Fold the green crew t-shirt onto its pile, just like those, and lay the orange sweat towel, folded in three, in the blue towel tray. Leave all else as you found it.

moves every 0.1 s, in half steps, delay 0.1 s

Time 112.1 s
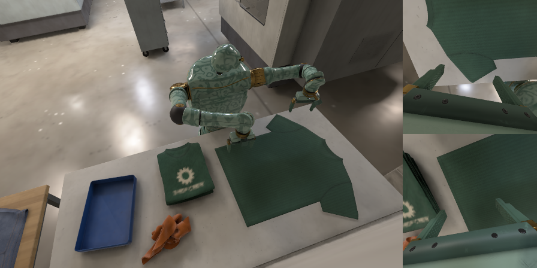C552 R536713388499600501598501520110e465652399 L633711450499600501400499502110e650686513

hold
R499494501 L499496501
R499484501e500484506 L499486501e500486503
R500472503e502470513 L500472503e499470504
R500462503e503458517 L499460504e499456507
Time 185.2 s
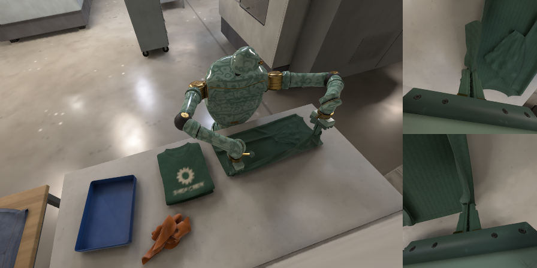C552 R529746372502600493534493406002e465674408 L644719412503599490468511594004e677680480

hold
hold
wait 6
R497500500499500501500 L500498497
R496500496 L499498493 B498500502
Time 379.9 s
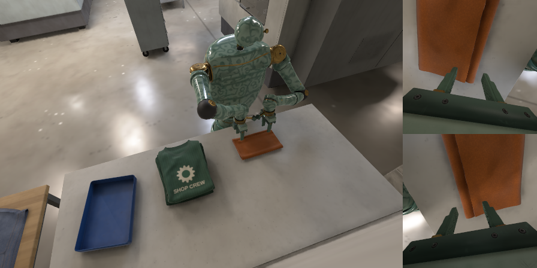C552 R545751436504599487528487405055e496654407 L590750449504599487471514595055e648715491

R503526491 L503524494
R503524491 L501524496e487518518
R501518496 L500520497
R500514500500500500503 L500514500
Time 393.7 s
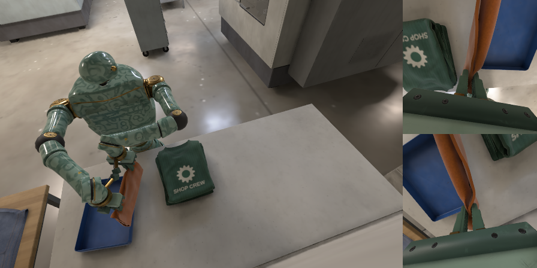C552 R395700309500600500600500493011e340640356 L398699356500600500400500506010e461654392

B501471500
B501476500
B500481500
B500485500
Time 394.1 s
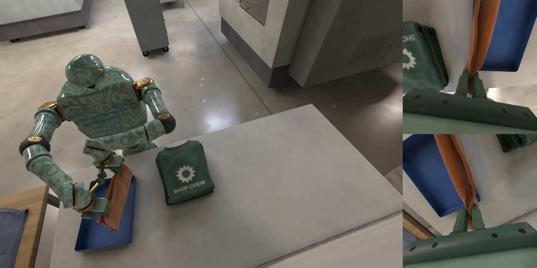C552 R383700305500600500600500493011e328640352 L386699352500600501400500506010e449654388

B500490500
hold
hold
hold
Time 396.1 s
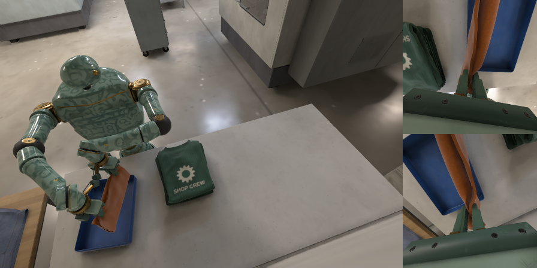C552 R379700304500600500600500493011e324640350 L382699351500600500400500506010e444654386

hold
hold
hold
hold
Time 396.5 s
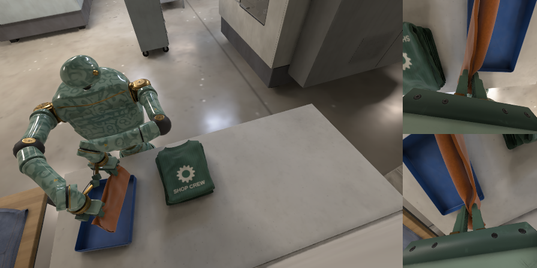C552 R379700304500600500600500493011e324640350 L382699351500600500400500506010e444654386

hold
hold
hold
hold
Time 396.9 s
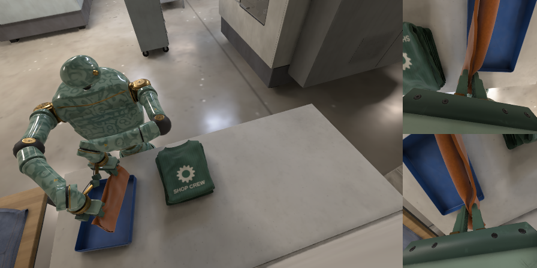C552 R379700304500600500600500493011e324640350 L382699351500600500400500506010e444654386

hold
hold
hold
hold
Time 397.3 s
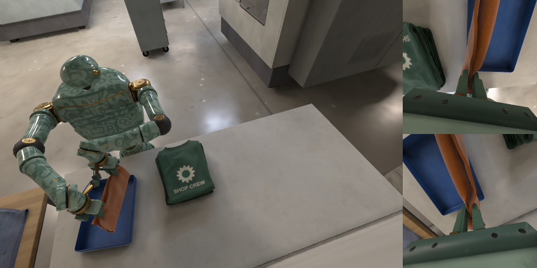C552 R379700304500600500600500493011e324640350 L382699351500600500400500506010e444654386

hold
hold
hold
R503510503500492500500 L492512506500492500500
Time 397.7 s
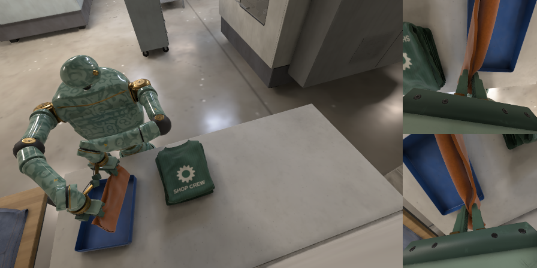C552 R379700304500600500600500493011e324640350 L382699351500600500400500506010e444654386

R506522506500484500500 L483524509499486501500
R507528507500482500500 L480530509499484501500
R507528504499484499500 L482528507500484500500
R506528506499486499500 L483528506500484500500
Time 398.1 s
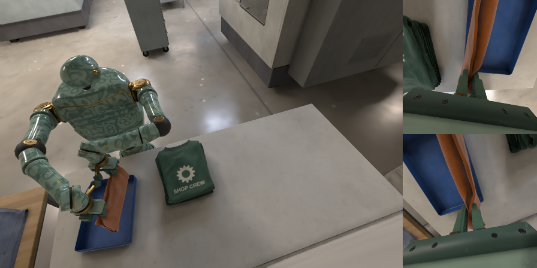C552 R380704305500600500600500501011e324642350 L380703352500600500400500499010e444656386

R506530506500488500500 L484530504500486500500
R504530504500488500500 L487532504500490500500
R504530504500490500500 L489530503500492500500
R501530504 L492530503500494500500
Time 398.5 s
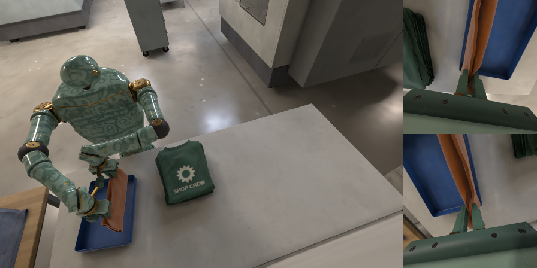C552 R381711305500600500599500511011e325645349 L376710353500600500401500489010e441659385

R500530503 L494530503e497528500
R499532501499498499500 L499530501
R499532501 L499532501499498499500
R499532501 L499534501
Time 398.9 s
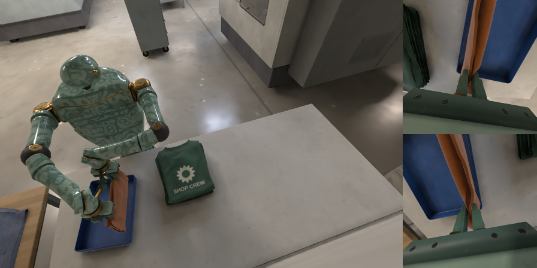C552 R382718306500600500599500513010e324649349 L375717353500600500401500487010e440664384

R497530500 L499532501
R500528500500500497500 L500530500
R500528500 L500528500500500497500
R494526500500500497500 L496526501
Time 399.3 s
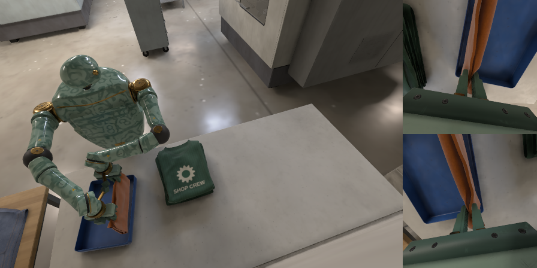C552 R381725306501600500599499513010e324653348 L375724353501600500401501487010e440669385

R492524500500500497500 L490524501500498497500
R489522500501498496500 L487520499500498497500
R486518500500498494500 L486520500500500494500
R482516499500500494500 L483518500500500494500
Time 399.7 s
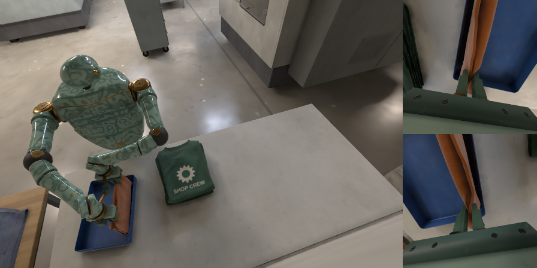C552 R380730306503600501599497513010e322656347 L373729352503600500401503486010e437672384

R480516497500500494500 L480516500500500494500
R479514496501500493500 L479514499500498494500
R477514497 L477514497500498494500e466512492
R475514497500500494500 L475514497500500494500
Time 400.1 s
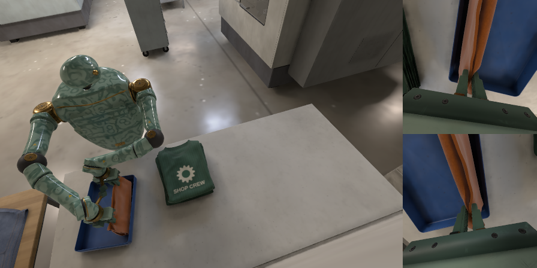C552 R376734305507600501599492513010e315657344 L370733352507600501401507486010e431673382

R475514497500500494500 L473516499501500496500
R475514497501500493500 L473516499501500493500
R475518497501498493500 L473518499
R472520497500500494500 L473518499500500494500
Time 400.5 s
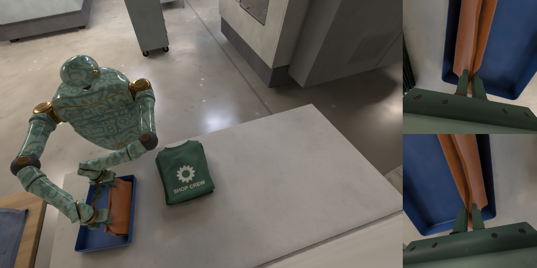C552 R371737304511599502598488513010e308658343 L364737351512599502402512487010e424675380

R472520497500500494500 L473520499
R473520496 L475520497499500496500
R475520497500500497500 L475522497500500497500
R476524499500500497500 L476524499500500497500
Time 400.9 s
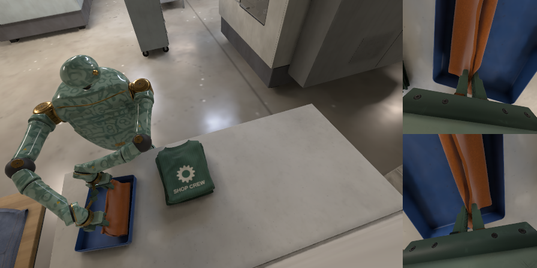C552 R365742304515599502598485513010e302661342 L358741350515599502402515487010e416678380

R475526497 L476526499500500497500
R476524496500500497500 L476526499500498497500
R477524497 L476526499
R479526499 L479524499499500499500
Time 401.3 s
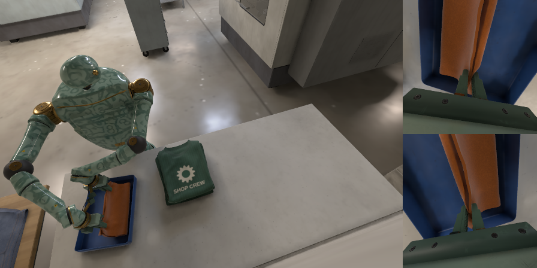C552 R359747303517599502598483513010e297664341 L353747350517599503402517486010e408681380

R480524497 L480524500
R483522497 L482522499
R484520499 L483520500
R484518499 L486520500
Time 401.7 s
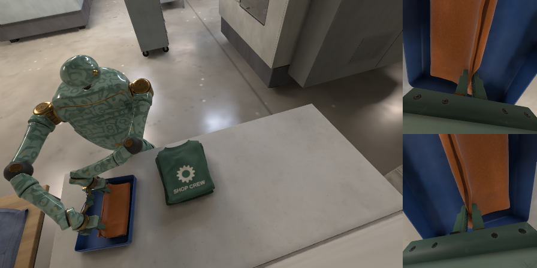C552 R355753302517599502598483513010e295667342 L349752349517599502402517486010e402684382

R486518497 L487518499
R487518499 L489516500
R492514500 L489514500
R494508500
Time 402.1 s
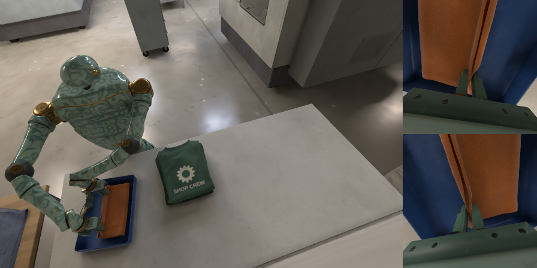C552 R352757302517599502598483513010e293670342 L346756349517599502402517486010e398687383

L499502501
hold
hold
L499500501501500499500
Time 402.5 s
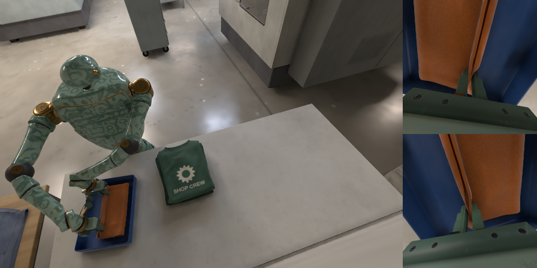C552 R351758302517599502598483513010e293670342 L345757349517599502402517486010e397687383

R500500500500500500512 L499500501500500500512
R494498500500500503500 L494500500500500503500
R489498500499500507526 L490498499499500507515
R484498499499500510500 L484498499499500510500
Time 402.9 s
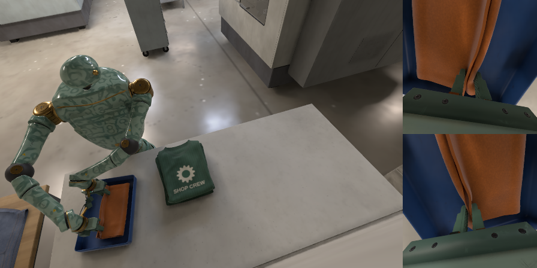C552 R351758302516599502598484513010e293670342 L344757349516599502402516487035e397687383

R484498499499500510538 L484498499499500510512
R487498499499500510500 L484498499499500510500
R486498500499500510508 L487498499499500510508
R489498500499500507500 L490498499499500507500
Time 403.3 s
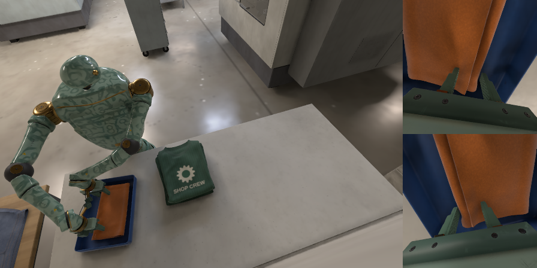C552 R347758301509600501599491513057e294668342 L341757348508600501401509487056e398688383

R492498500500500506500 L490498499499500504500
R494498500 L493498501500500503500
hold
hold
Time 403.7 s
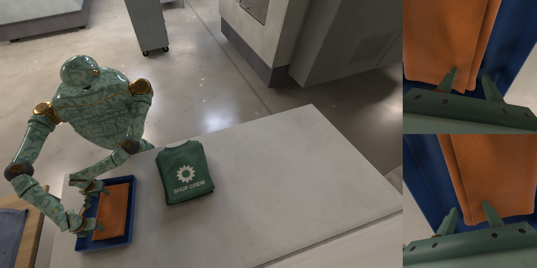C552 R346758301505600501599495513056e295668342 L339757348505600501401506487056e398689384

hold
R501484501 L500482500
R503468503 L500466500
R503460503 L501460501499500501500
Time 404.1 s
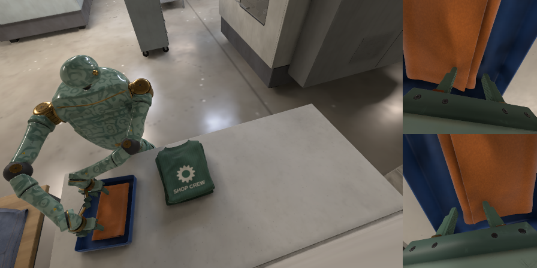C552 R346756301505600501599495513056e294667342 L339755348505600501401505487056e398688383

R501460501499500501500 L501460501
R501460501 L500458500
R501458501501500501500 L501460501501500501500
R500458500501500501500 L503460500
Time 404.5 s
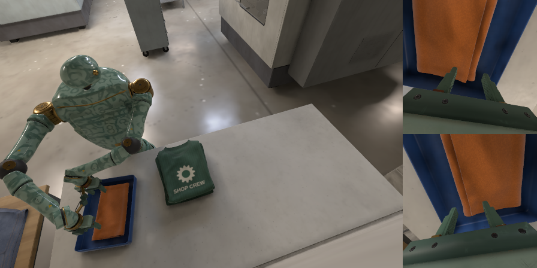C552 R346747301505600500599495513056e293661341 L339746348505600500401505487056e401683381

R500458500500500503504 L501460501500502503504
R499458504500506503500 L503458503499506501500
R499458507500512500504 L507458504500510500504
R496456510500516500500 L510460507500512500500
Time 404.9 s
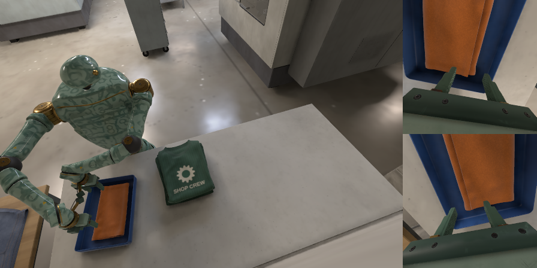C552 R346738301503600500599497510064e292655341 L340737348503600500401503489065e404679380

R492456517501518501504 L514460508501514501504
R487456524501518501500 L521460513501516501500
R486454531501518501504 L530460515500518500504
R483454537501518501500 L534458520500516500500
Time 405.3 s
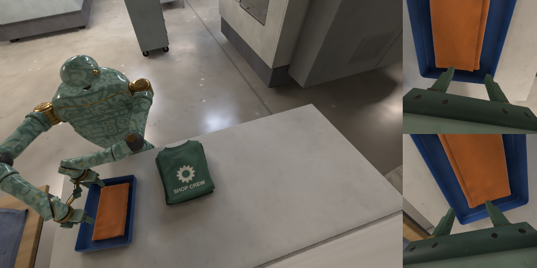C552 R344729305503600500600497497072e287649342 L344729350502600500400502500073e409674379

R481454543500518500504e465458513 L537458522500516500504
R476454547501520501500 L541460524501516501500
R474454553501520501504 L547460527501516501504e554484505
R471454558501518501500 L553460529503516500500e557482508
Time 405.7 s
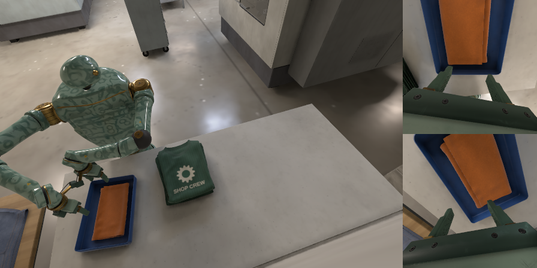C552 R340719314502600500598498483080e279640345 L353720355501600499401501513081e419669379

R469452562501518501504 L555460532501516499504e559476511
R467452568501520501500 L558458535500516500500e562474514
R465452572501520501504 L563458536500518500504e565474519
R462452575501518501500 L567460538503518500500e567474524
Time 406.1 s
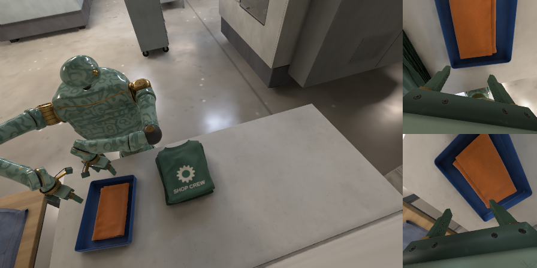C552 R333709328502600499595498469088e269633351 L365712362501600499403501525089e432664381

R461450577501518501504 L568458539503516500504e570472529
R460450581503520503500 L571460542501516499500e568472533
R461452577503518503500 L571462539500516500500e568474539
R475470551501510501500 L544476527e544486527
